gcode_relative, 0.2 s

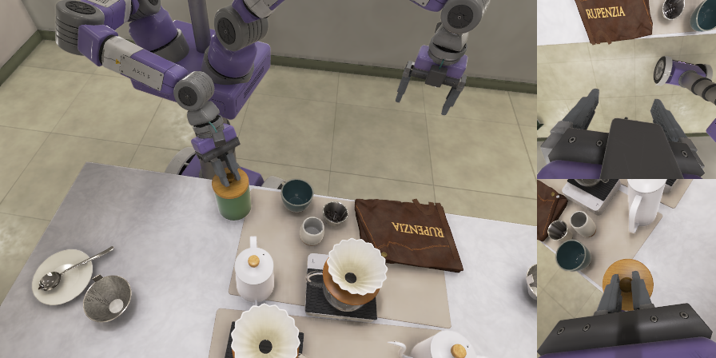R 399 314 137, 25 43 -86, 86 -50 0, 21. L 111 679 279, 0 0 -100, 0 -100 0, 94. Camera 841 607 855, -54 -23 -81, -40 92 0

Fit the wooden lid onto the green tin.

T1 G91 G1 X-0.2 Y-0.3 Z2.0 A0.0 B0.0 C0.0 S42.2
